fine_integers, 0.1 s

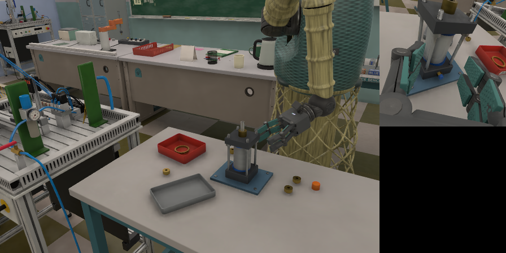R 645 -250 114, 53 -78 -35, -83 -56 1, 62. Base. Camera 1600 -281 607, -88 -21 -43, -21 98 -5
64478,-24985,11362,19602,-10294,13581,6157,0,0,0

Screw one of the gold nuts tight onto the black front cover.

62869,-26878,11340,22138,-10205,12252,5841,-11,2,3
